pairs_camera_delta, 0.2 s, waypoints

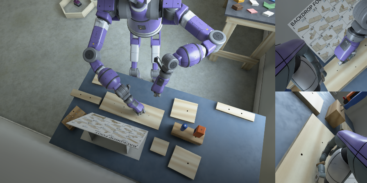R 6 145 1222, 3 62 78, 88 35 -31, 1, tips 18 35 106, 20 56 107, 7 45 63, -10 43 56. L 112 3 1057, 7 41 91, 53 -79 31, 0, tips 21 -44 80, 18 -48 125, 6 -44 75, -10 -40 66. Base. Camera 1194, -8 -41 -91

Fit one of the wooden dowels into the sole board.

R: position x=-1 y=-2 z=-5 rotation rx=-0.1 ry=+0.0 rz=+0.0 grip=+5 thumb thumb_x=+0 thumb_y=-4 thumb_z=+1 index index_x=-1 index_y=+5 index_z=+0 middle middle_x=+0 middle_y=+0 middle_z=+1 ring ring_x=+0 ring_y=+0 ring_z=+1 | L: position x=+0 y=+0 z=+0 thumb thumb_x=+0 thumb_y=+0 thumb_z=+0 index index_x=+0 index_y=+0 index_z=+0 middle middle_x=+0 middle_y=+0 middle_z=+0 ring ring_x=+0 ring_y=+0 ring_z=+0 | base forward=+0 left=+0 turn_left=+0.0
